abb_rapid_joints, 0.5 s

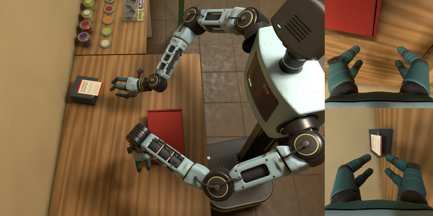R joints 45 48 -80 91 -13 -62 -77, 608 -313 988, 83 -33 -45, -42 16 -90, 30, tips 19 -24 130, 19 22 130, -19 22 130, -19 -22 130. L joints 62 10 -69 64 56 -90 -41, 548 45 1008, 4 1 -100, -1 100 1, 80, tips 18 48 131, 19 -48 131, -19 -48 131, -19 48 131. Torso joints 871. Base. Camera 515 445 2184, -7 -46 -89, -98 20 -3
T_ROB_R: MoveAbsJ [45.2,48.3,-80.4,91.3,-12.6,-61.9,-77.3], vmax, fine, tool0;
T_ROB_R: g_MoveTo 29.6;
T_ROB_R: Set_thumb [18.8,-24.0,130.5];
T_ROB_R: Set_index [18.6,21.8,130.0];
T_ROB_R: Set_middle [-18.6,21.6,130.3];
T_ROB_R: Set_ring [-18.6,-21.8,130.2];
T_ROB_L: MoveAbsJ [61.8,9.9,-68.7,64.2,56.1,-89.7,-40.8], vmax, fine, tool0;
T_ROB_L: g_MoveTo 79.7;
T_ROB_L: Set_thumb [18.2,47.5,131.1];
T_ROB_L: Set_index [18.6,-48.4,131.1];
T_ROB_L: Set_middle [-18.6,-47.7,131.0];
T_ROB_L: Set_ring [-18.6,47.7,130.9];
Set_torso [871.3];
Set_base [0.0,0.0,0.0];

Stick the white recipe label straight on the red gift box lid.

T_ROB_R: MoveAbsJ [45.5,44.9,-80.1,79.9,-15.6,-54.3,-74.5], vmax, fine, tool0;
T_ROB_R: g_MoveTo 36.3;
T_ROB_R: Set_thumb [18.8,-26.3,131.6];
T_ROB_R: Set_index [18.6,26.2,130.9];
T_ROB_R: Set_middle [-18.6,25.8,130.7];
T_ROB_R: Set_ring [-18.6,-26.0,130.7];
T_ROB_L: MoveAbsJ [61.8,9.9,-68.7,64.3,56.1,-89.7,-40.8], vmax, fine, tool0;
T_ROB_L: g_MoveTo 80.0;
T_ROB_L: Set_thumb [18.2,47.2,131.0];
T_ROB_L: Set_index [18.6,-48.5,131.1];
T_ROB_L: Set_middle [-18.6,-48.1,131.0];
T_ROB_L: Set_ring [-18.6,48.1,130.9];
Set_base [0.0,-0.1,0.0];
